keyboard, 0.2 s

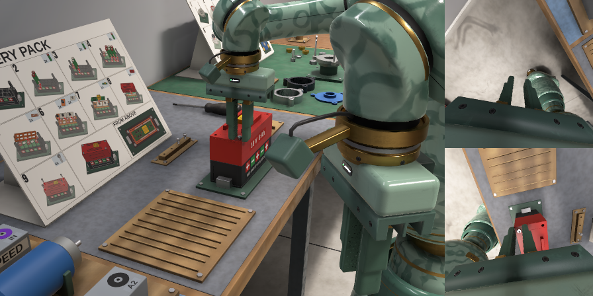R 30 356 823, 0 100 1, -91 0 41, 15. L 124 291 360, 0 100 0, -19 0 98, 21. Base. Camera 467, 0 42 91, 100 0 0

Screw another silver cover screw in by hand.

R> q7 z8
